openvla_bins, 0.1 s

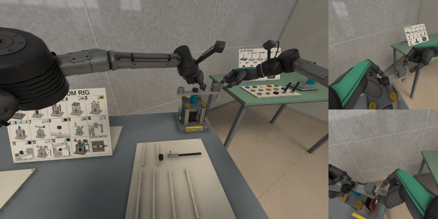R 297 -119 543, -68 63 37, -8 -57 81, 12, tips 15 27 125, 16 65 126, 7 44 67, -10 41 59, -22 40 53. L 175 -108 506, 54 59 60, 1 71 -70, 11, tips 15 -28 124, 16 -66 125, 6 -44 65, -10 -42 58, -22 -41 52. Base. Head 6 21. Camera 1209, -3 -82 -57

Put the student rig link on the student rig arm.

128 128 128 128 128 128 18 128 127 128 128 128 128 128 128 128 128 128 128 128 128 128 134 124 134 133 131 118 0 128 128 128 128 128 128 128 128 128 128 128 128 128 128 128 128 128 128 128 128
